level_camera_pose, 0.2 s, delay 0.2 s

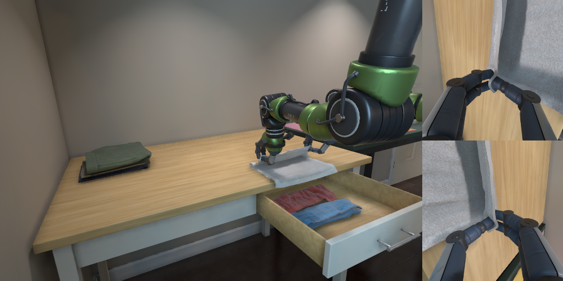R 402 310 953, -37 72 58, -28 -68 67, 0, tips 0 -4 142, 12 6 144, -12 7 145. L 183 308 857, -15 72 67, 28 68 -67, 0, tips 0 5 141, 12 -7 144, -12 -7 144. Base. Camera 1184, -1 26 97, 100 5 0
R600577488463572558472432567000t500500500i500500500m500500500 L546577464485572567528568433000t500500500i500500500m500500500 B500500500

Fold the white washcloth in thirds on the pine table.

R602583484461568562474427563000t500518489i500486493m500484492 L547583460484568571526573437000t500483491i500514493m500514493
